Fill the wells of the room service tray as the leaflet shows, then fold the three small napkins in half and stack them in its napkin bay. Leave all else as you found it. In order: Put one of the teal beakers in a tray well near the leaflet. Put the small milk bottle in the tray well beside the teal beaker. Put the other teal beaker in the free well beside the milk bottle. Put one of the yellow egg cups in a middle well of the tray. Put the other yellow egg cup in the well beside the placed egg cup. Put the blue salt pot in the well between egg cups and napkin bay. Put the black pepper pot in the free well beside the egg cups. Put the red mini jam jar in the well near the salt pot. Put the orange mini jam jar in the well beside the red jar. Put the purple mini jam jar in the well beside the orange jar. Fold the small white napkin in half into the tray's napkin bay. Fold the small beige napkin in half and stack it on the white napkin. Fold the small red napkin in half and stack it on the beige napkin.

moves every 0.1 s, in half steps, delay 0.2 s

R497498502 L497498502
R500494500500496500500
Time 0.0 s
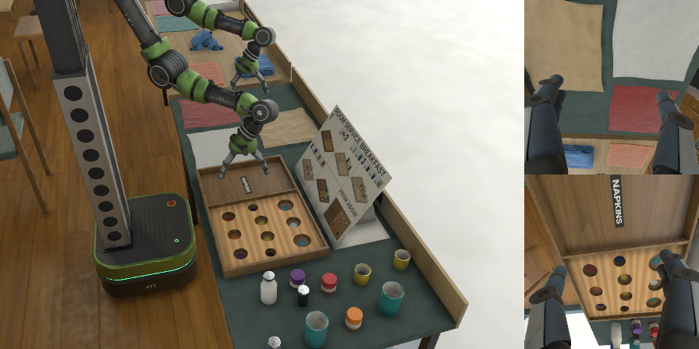C539 R483750557500600500597500523126t500425646i512574647m488574647e423675596 L483738670500600500403500477126t500575645i512426647m488426647e422657700

R506490498500488500500
R512484497500480500500
R516480495500474500500
R520476494500470500500
R522474493500466500500
R523472492499462498500
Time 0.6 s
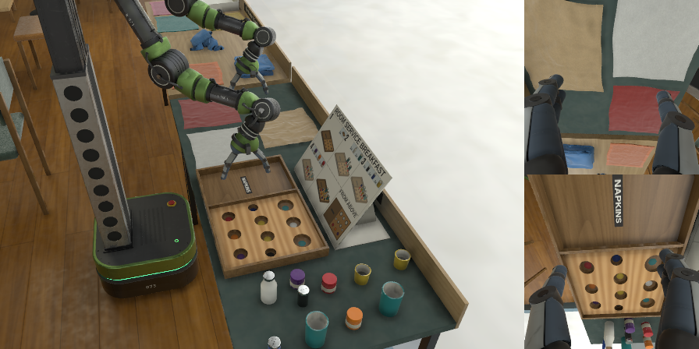C539 R486747556500600500593500536126t500425646i512574647m488574647e424675596 L484738670500600500403500477126t500575645i512426647m488426647e422656700

R523472492499460498500
R525470491499458498500
R528468491500456500500
R530468490500454500500
R531466489500452500500
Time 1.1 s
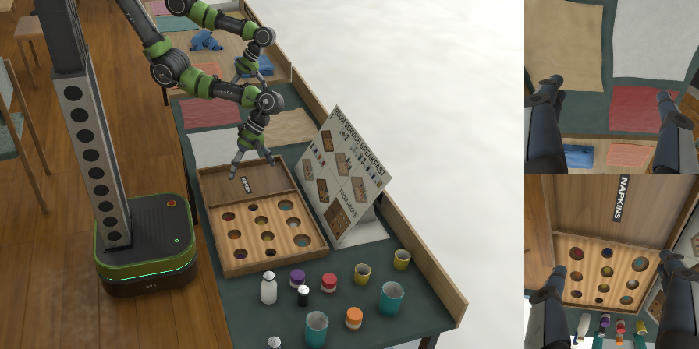C539 R491743554500600500582500557126t500425646i512574647m488574647e425674597 L484738670500600500403500477126t500575645i512426647m488426647e422656700

R531466489500452500500
R531464489497452499500
R531464489499452498500
R531464489499450498500
R531464489500450500500
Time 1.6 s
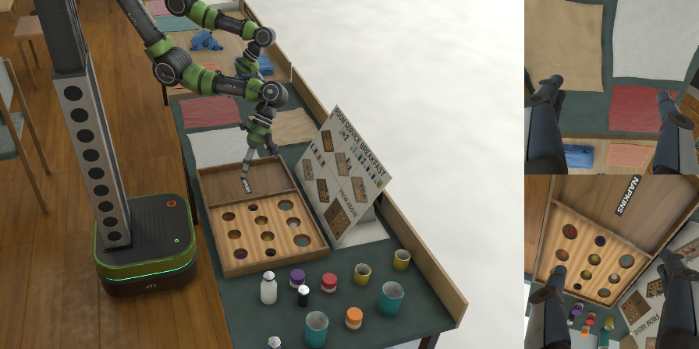C539 R497736552500600500559500581126t500425646i512574647m488574647e427673597 L484738670500600500403500477126t500575645i512426647m488426647e422656700

R531464489500450500500
R531466489500452500500
R530466490499454498500
R528466491499454498500
R528468491499456498500
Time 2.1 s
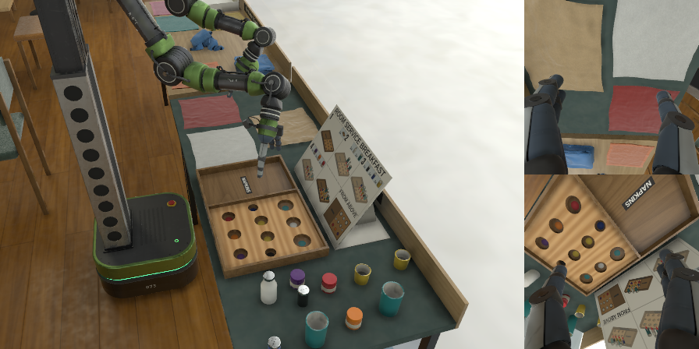C539 R504730550500600500527500596126t500425646i512574647m488574647e428673597 L484738670500600500403500477126t500575645i512426647m488426647e422656700

R525470491500458500500
R525470491500460500500
R523472492500462500500
R522474493499466498500
R520476494499468498500
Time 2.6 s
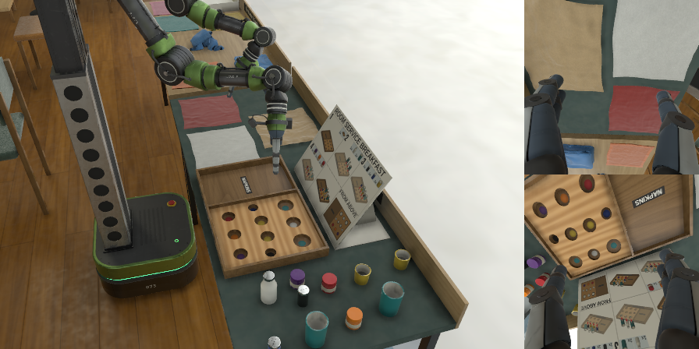C539 R510724548500600500498500600126t500425646i512574647m488574647e429672596 L484738670500600500403500477126t500575645i512426647m488426647e422657700

R516478495499472498500
R511484495499480498500
R505490497500488500500
R500494500
hold
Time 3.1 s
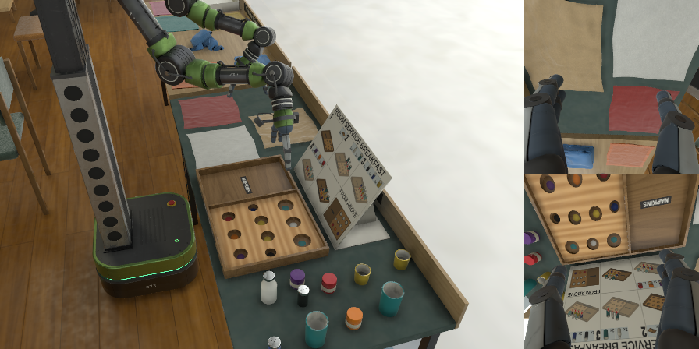C539 R514720546500600500478500598126t500425646i512574647m488574647e430671595 L484738670500600500403500477126t500575645i512426647m488426647e422657700

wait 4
R495496503
R493496504
hold
hold
hold
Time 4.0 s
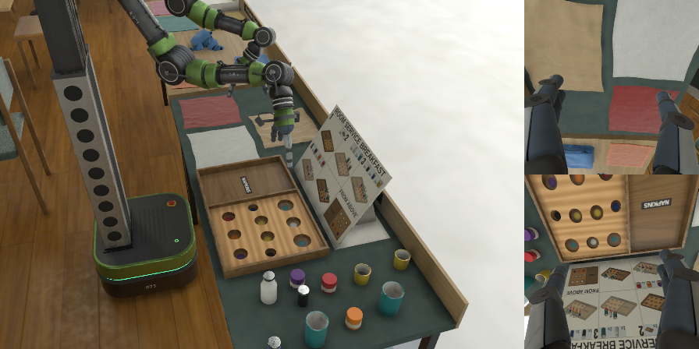C539 R514719546500600500477500597126t500425646i512574647m488574647e430671595 L484738670500600500403500477126t500575645i512426647m488426647e422657700

hold
L495496503500496500500
L494496509500492500500
L491496515500484500500
L490496521499474498500
L489496526499466498500
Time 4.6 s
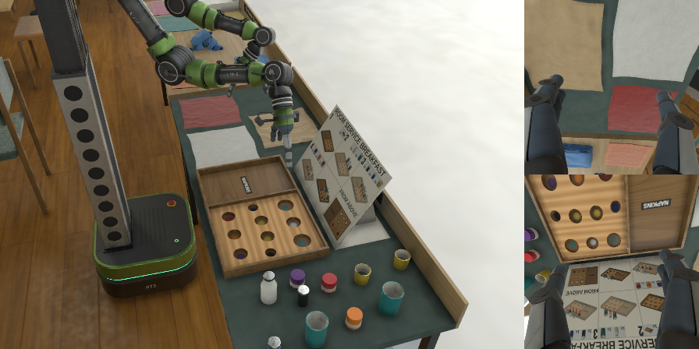C539 R514719546500600500477500597126t500425646i512574647m488574647e429672595 L483738671500600500404500473126t500575645i512426647m488426647e421658701

L487494532500460500500
L487494535500458500500
L487494535500456500500
L487494535500454500500
L487494535500454500500
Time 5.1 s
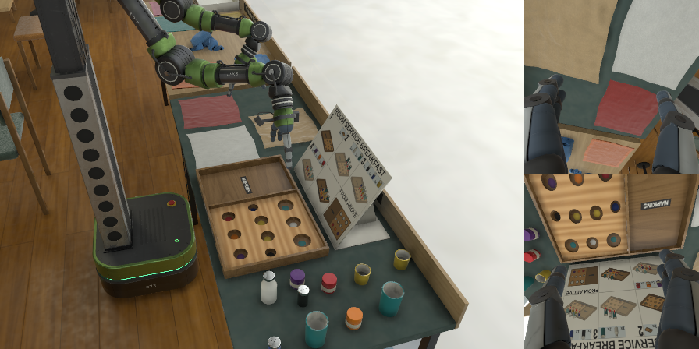C539 R514719546500600500477500597126t500425646i512574647m488574647e429672595 L481737677500600500416500446126t500575645i512426647m488426647e414665707

L485494536500454500500
L485496536500456500500
L485496536499456498500
L487494535499456498500
L486494538499456498500
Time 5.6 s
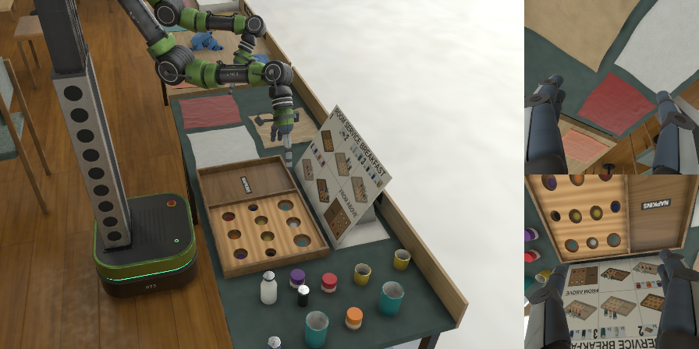C539 R514719546500600500477500597126t500425646i512574647m488574647e430671595 L479736684500600500435500424126t500575645i512426647m488426647e406672712

L485492539500456500500
L483490540500454500500
L482488542500454500500
L479488545500454500500
L478486547500456500500
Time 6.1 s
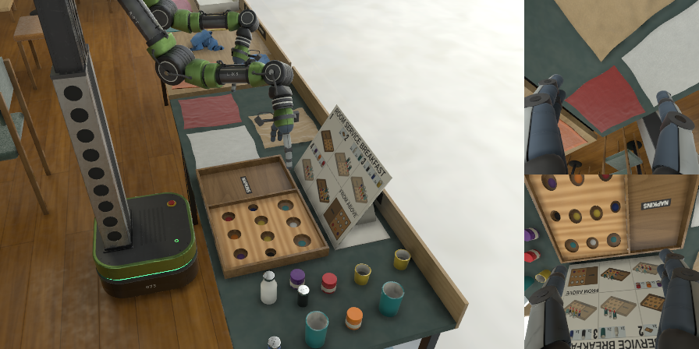C539 R514719546500600500477500597126t500425646i512574647m488574647e430671595 L477735691500600500461500408126t500575645i512426647m488426647e397677717

L475482550500456500500
L474480552500456500500
L470476557500456500500
L468474561500456500500
L464470566500456500500
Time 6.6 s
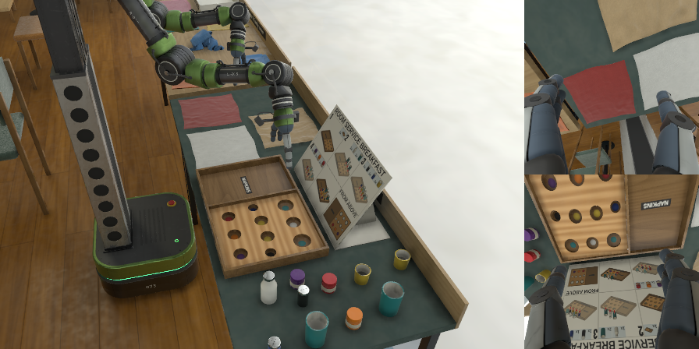C539 R514719546500600500477500597126t500425646i512574647m488574647e430671595 L472731702500600500495500400126t500575645i512426647m488426647e387681721

L460466571500456500500
L457462578500456500500
L452458581500458500500
L451454582500462500500
L449454583500464500500
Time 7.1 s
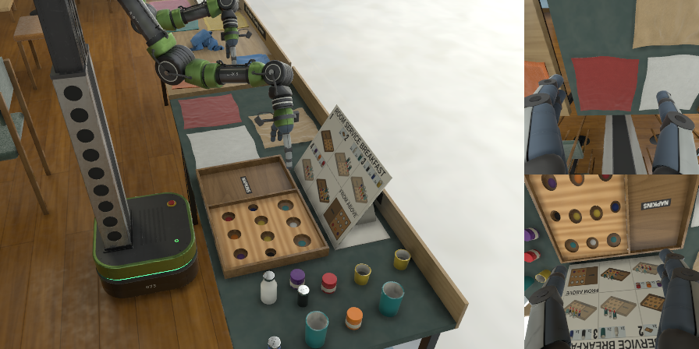C539 R514719546500600500477500597126t500425646i512574647m488574647e430671595 L465725715500600500522500403126t500575645i512426647m488426647e376684724

L451454582500464500500
L451454582500464500500
L450452580501466502500
L450452580501466502500
L450452580501466502500
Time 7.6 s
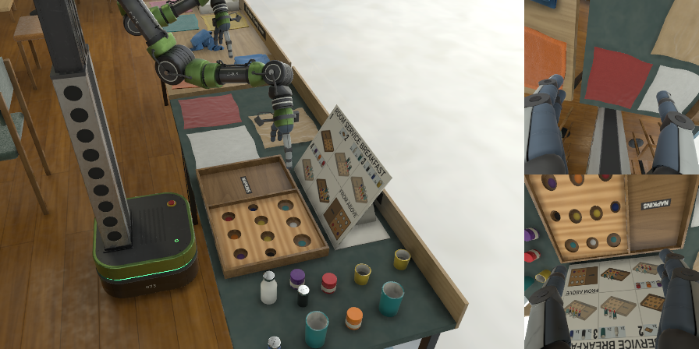C539 R514719546500600500477500597126t500425646i512574647m488574647e430671595 L455716732500600499546499411126t500575645i512426647m488426647e367686725

L450454580501466502500
L456460572502468499500
L463466560502474499500
L473474543500482500500
L481482529501488502500
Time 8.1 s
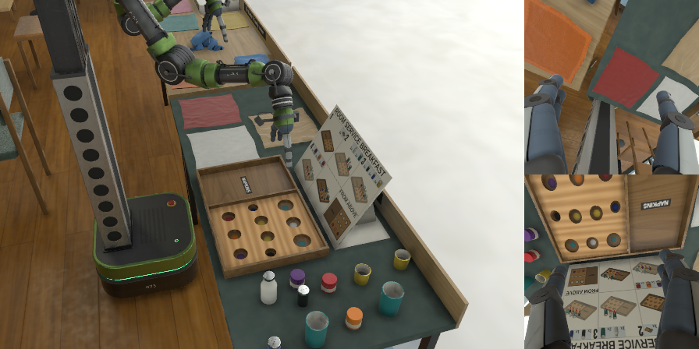C539 R514719546500600500477500597126t500425646i512574647m488574647e430671595 L446707747501600499565499424126t500575645i512426647m488426647e364686725

L488490518
hold
hold
hold
hold
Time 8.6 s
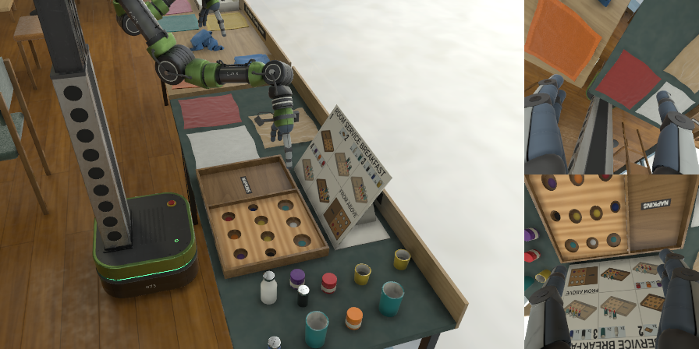C539 R514719546500600500477500597126t500425646i512574647m488574647e430671595 L444705750500600500569500427126t500575645i512426647m488426647e364686725

hold
hold
hold
L497498502
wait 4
B500497500
B500491500
B500483500
B500476500
L499498491 B500470500
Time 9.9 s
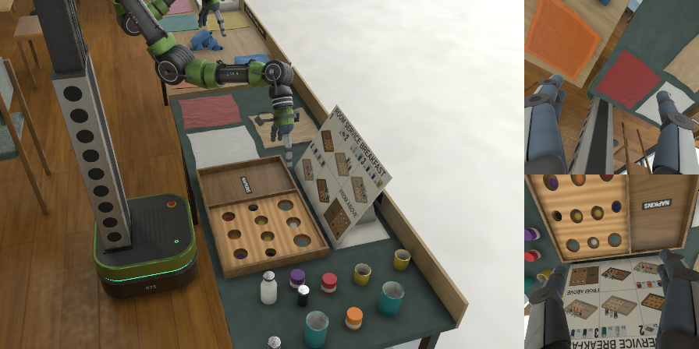C539 R515719544500600499477500597126t500425646i512574647m488574647e431671592 L445705748500600500569500427126t500575645i512426647m488426647e364686722

B500464500
B500459499
B500454499
B500449500
B500444500
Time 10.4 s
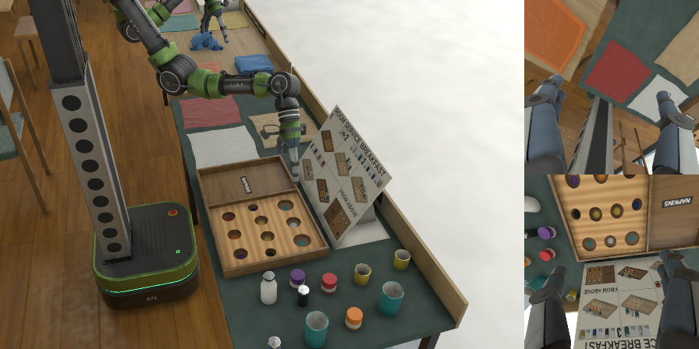C539 R519719524500600500477500597126t500425646i512574647m488574647e435671573 L449705728500600500569500427126t500575645i512426647m488426647e369686703

B500440500
B500438499
B500435500
B500434499
B500433500
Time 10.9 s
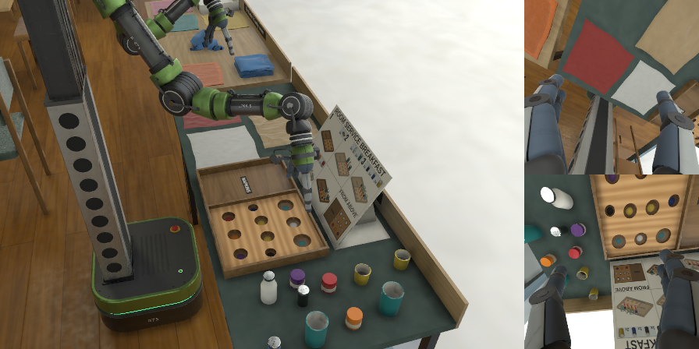C539 R527719493500600500477500597126t500425646i512574647m488574647e442671542 L457705698500600500569500427126t500575645i512426647m488426647e376686673

B500433499
B500433500
B500434500
B500436500
B500439499
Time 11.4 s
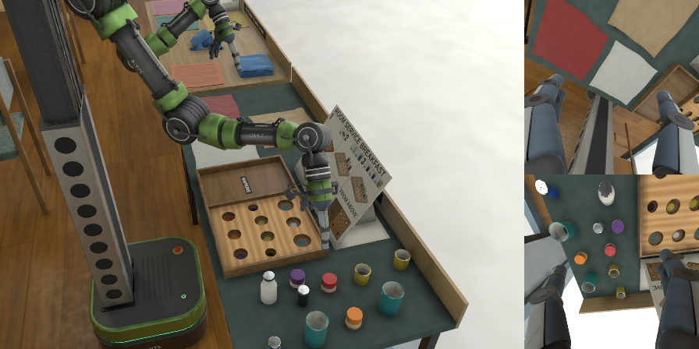C539 R535719459500600500477500597126t500425646i512574647m488574647e450671508 L465705663500600500569500427126t500575645i512426647m488426647e385686638

B500442499
B500446500
B500451500
B500456500
B500461499
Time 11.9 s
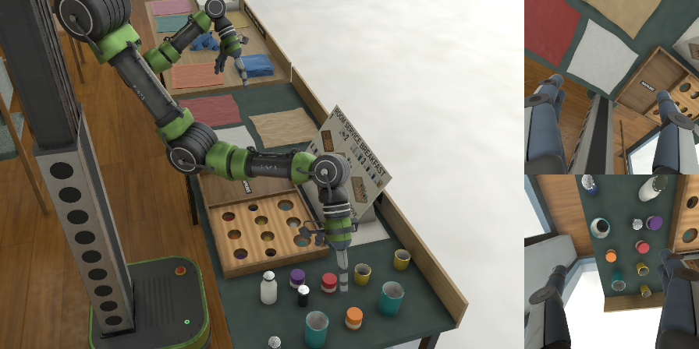C539 R541720430500600500477500597126t500425646i512574647m488574647e457671479 L472705634500600500568500427126t500575645i512426647m488426647e392686610

B500467500
B500473500
B500480500
B500486500
hold
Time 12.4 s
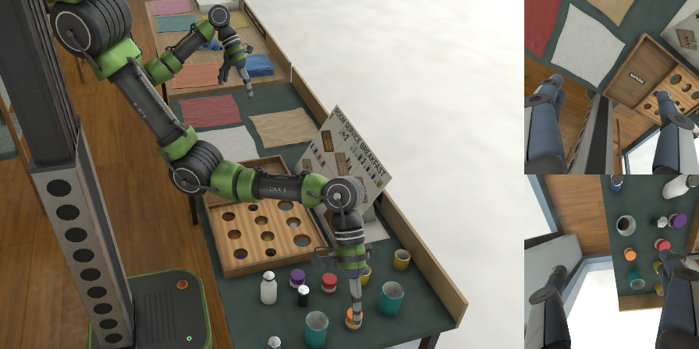C539 R545720413500600500477500597126t500425646i512574647m488574647e461671463 L476705618500600500568500427126t500575645i512426647m488426647e395686594

hold
hold
hold
hold
hold
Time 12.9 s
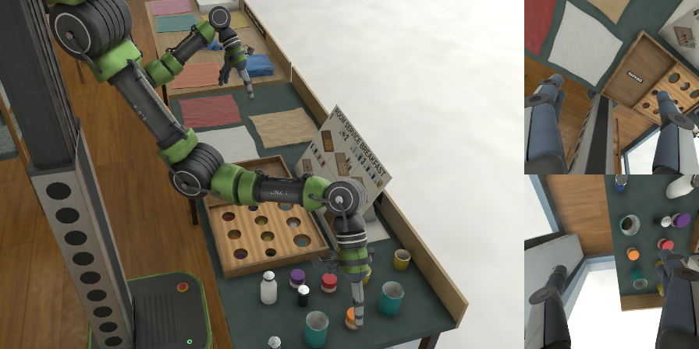C539 R545719413500600500477500597126t500425646i512574647m488574647e461671462 L476705617500600500568500427126t500575645i512426647m488426647e396686592

hold
hold
hold
hold
hold
